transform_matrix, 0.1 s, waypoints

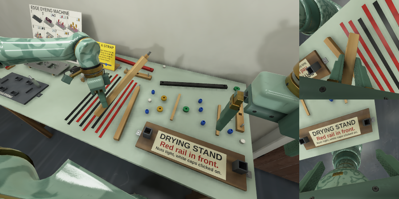R 332 -105 1092, 0 0 -100, 0 -100 0, 110. L 376 330 915, -20 -21 -96, 67 68 -29, 21. Base. Head 24 50. Camera 152 32 1328, 58 26 -77, 41 -91 0
right matrix: 1.000 0.001 -0.005 0.332 0.001 -1.000 -0.002 -0.105 -0.005 0.002 -1.000 1.092; gripper: 0.110
left matrix: -0.711 0.673 -0.204 0.376 0.703 0.678 -0.213 0.330 -0.005 -0.295 -0.956 0.915; gripper: 0.021
base: 0.000 0.000 0.000
head: 0.425 0.877

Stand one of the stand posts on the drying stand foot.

right matrix: 1.000 0.000 0.000 0.332 0.000 -1.000 0.000 -0.104 0.000 0.000 -1.000 1.092
left matrix: -0.667 0.727 -0.163 0.376 0.740 0.624 -0.251 0.312 -0.080 -0.288 -0.954 0.920; gripper: 0.000
